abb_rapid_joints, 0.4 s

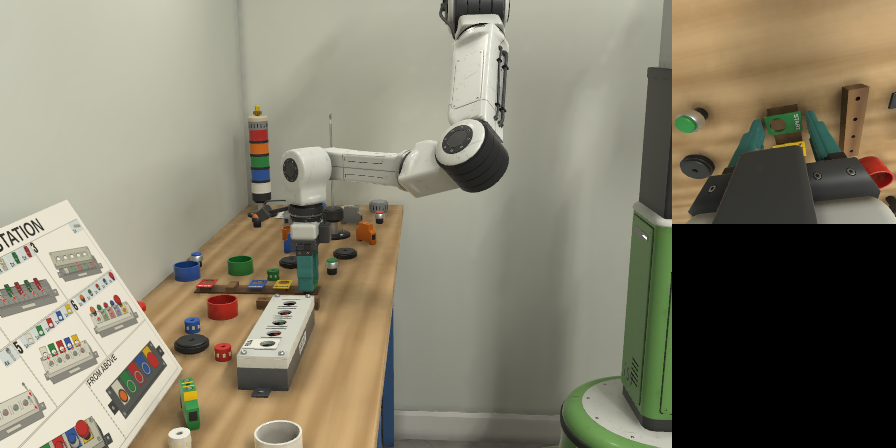R joints -92 51 123 121 140 88 -42, 656 123 25, 0 0 -100, 0 100 0, 61. Torso joints 540. Base. Camera 435 1451 459, 12 -97 -23, -99 -12 -3
MoveAbsJ [-91.8,50.9,123.1,120.7,139.6,87.6,-42.1], vmax, fine, tool0;
g_MoveTo 60.6;
Set_torso [540.3];
Set_base [0.0,0.0,0.0];

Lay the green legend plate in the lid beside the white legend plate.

MoveAbsJ [-91.7,50.9,123.1,120.7,139.6,87.5,-42.1], vmax, fine, tool0;
g_MoveTo 46.7;
Set_base [0.0,0.1,0.0];
